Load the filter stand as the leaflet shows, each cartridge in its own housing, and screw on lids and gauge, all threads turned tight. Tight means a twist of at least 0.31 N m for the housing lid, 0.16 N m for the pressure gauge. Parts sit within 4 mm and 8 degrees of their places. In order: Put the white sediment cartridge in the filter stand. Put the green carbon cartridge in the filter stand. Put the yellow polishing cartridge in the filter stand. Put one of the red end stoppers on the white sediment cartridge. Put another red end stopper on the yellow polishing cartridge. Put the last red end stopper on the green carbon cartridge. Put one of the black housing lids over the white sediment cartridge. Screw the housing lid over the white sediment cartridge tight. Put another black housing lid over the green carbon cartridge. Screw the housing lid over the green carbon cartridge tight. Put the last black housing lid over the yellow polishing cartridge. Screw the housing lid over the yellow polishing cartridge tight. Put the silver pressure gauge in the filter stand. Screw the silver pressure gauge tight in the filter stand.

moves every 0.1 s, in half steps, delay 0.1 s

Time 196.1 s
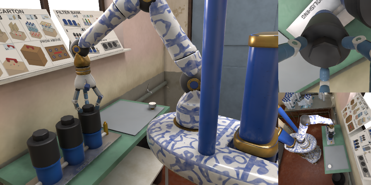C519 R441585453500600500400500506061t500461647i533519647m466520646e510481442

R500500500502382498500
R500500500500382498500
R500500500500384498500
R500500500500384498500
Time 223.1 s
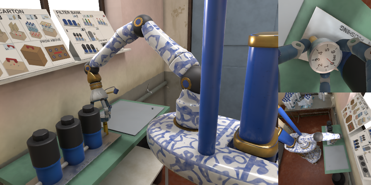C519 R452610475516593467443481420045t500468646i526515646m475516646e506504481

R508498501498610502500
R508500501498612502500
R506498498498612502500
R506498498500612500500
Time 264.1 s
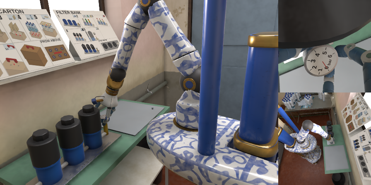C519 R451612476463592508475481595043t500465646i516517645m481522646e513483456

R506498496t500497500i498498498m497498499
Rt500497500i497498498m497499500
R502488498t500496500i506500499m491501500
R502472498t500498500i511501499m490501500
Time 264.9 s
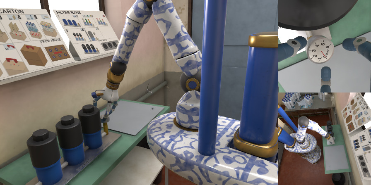C519 R453602475464593509477482595062t500461647i533521646m467521646e517479445

R498402500504500496500
R500400500504500494500
R500404502505502492500
R500412502504502494500
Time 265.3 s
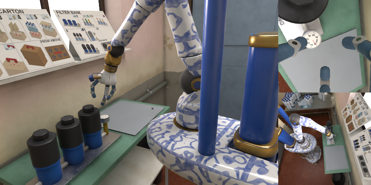C519 R453582475465593511476480595061t500461647i533519646m467520647e529473435

R498428502504502496500m499499500
R498442500
R498462500502500498500
R500482500
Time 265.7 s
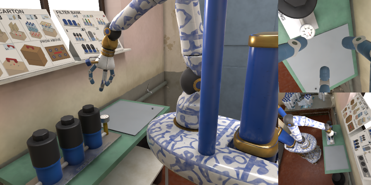C519 R453566475468594514477478595061t500461647i533519646m467519647e538471434

R500496500500500498500
hold
hold
hold
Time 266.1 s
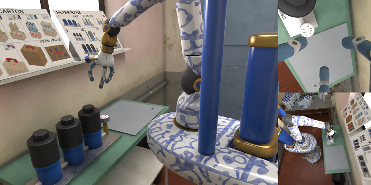C519 R453564475469594514476478595061t500461647i533519646m467519647e539471434

hold
hold
hold
hold
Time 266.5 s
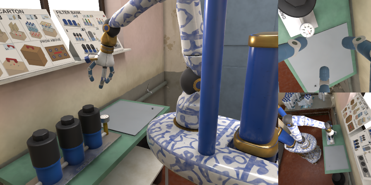C519 R453564475469594514476478595061t500461647i533519646m467519647e539471434

hold
hold
hold
hold
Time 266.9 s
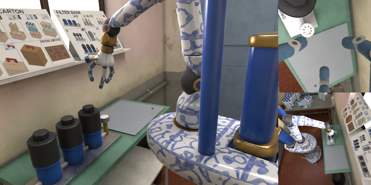C519 R453564475469594514476478595061t500461647i533519646m467519647e539471434

done
